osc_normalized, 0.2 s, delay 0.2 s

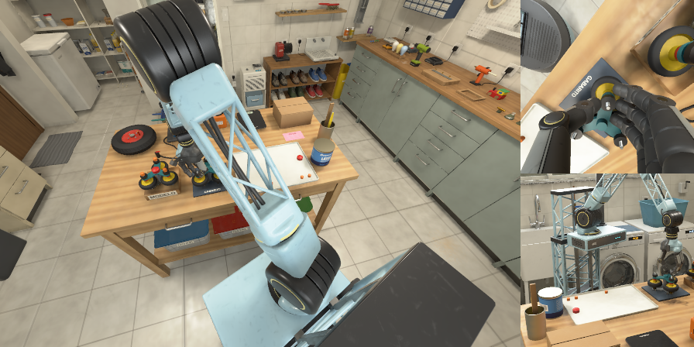R 688 55 994, 0 1 -100, 93 36 0, 23, tips 0 -22 176, 30 18 177, 0 24 179, -30 17 177. Camera 4 159 1711, 54 -36 -76, -56 -83 0

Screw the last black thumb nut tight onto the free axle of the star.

[-0.001, 0.004, 0.000, 0.000, -0.002, -0.593, 0.90, 0.000, -0.007, 0.003, 0.000, 0.008, 0.006, 0.000, 0.000, 0.000, 0.000, 0.003, 0.007]
